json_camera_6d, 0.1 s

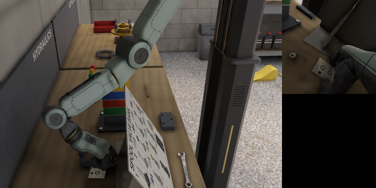R -154 266 1001, -1 86 50, 100 3 -3, 29, tips 22 23 131, 22 90 132, 8 53 88, -14 48 78. Base. Camera 733, 1 -87 -50
{"arm": {"position": [-0.154, 0.266, 1.001], "rotation": [0.040, -0.502, 0.864, 0.999, 0.025, -0.032], "gripper": 0.029, "thumb": [0.022, 0.023, 0.131], "index": [0.022, 0.090, 0.132], "middle": [0.008, 0.053, 0.088], "ring": [-0.014, 0.048, 0.078]}, "base": [0.000, 0.000, 0.000]}

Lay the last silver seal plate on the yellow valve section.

{"arm": {"position": [-0.154, 0.262, 0.998], "rotation": [0.039, -0.502, 0.864, 0.999, 0.024, -0.032], "gripper": 0.015, "thumb": [0.023, 0.048, 0.124], "index": [0.026, 0.066, 0.122], "middle": [0.008, 0.053, 0.084], "ring": [-0.014, 0.048, 0.075]}, "base": [0.000, 0.000, 0.000]}
